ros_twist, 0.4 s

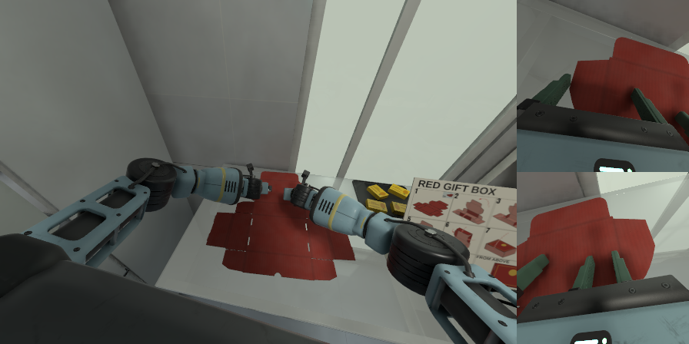R 669 -9 18, 71 10 -70, 14 -99 0, 32. L 667 168 17, 71 10 -70, 16 -99 2, 110. Base. Head 14 40. Camera 111 21 595, 74 18 -64, 24 -97 0

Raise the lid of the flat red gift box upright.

right_twist: {linear: {x: 0.000, y: 0.000, z: 0.000}, angular: {x: 0.00, y: 0.00, z: 0.00}}
right_gripper: {position: 0.032}
left_twist: {linear: {x: -0.001, y: -0.003, z: 0.027}, angular: {x: 0.00, y: 0.00, z: 0.00}}
left_gripper: {position: 0.110}
cmd_vel: {linear: {x: 0.000, y: 0.000}, angular: {z: 0.000}}
head: {pan: 0.00, tilt: 0.00}
